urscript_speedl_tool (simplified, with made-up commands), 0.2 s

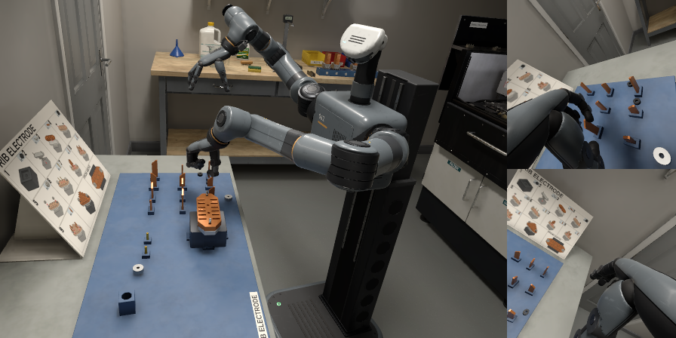R -119 344 1260, 0 100 0, -100 0 -4, 96, tips 17 -13 122, 29 106 123, 6 107 125, -18 107 121. L -102 532 999, -1 100 -1, 83 0 -56, 17, tips 17 -23 108, 26 -70 109, 6 -44 75, -13 -40 67. Base. Camera 650, 4 45 89, 100 -9 0

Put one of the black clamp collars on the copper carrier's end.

right: speedl(in_tool([0.000, 0.000, 0.000, 0.00, 0.00, 0.00]), a=5)
right: rq_move(0)
right: set_thumb([0.000, 0.000, 0.000])
right: set_index([0.000, 0.000, 0.000])
right: set_middle([0.000, 0.000, 0.000])
right: set_ring([0.000, 0.000, 0.000])
left: speedl(in_tool([0.131, -0.145, 0.039, 0.02, 0.01, 0.88]), a=5)
left: rq_move(213)
left: set_thumb([0.000, 0.000, 0.000])
left: set_index([0.000, 0.000, 0.000])
left: set_middle([0.000, 0.000, 0.000])
left: set_ring([0.000, 0.000, 0.000])
set_base([0.000, 0.000, 0.00])
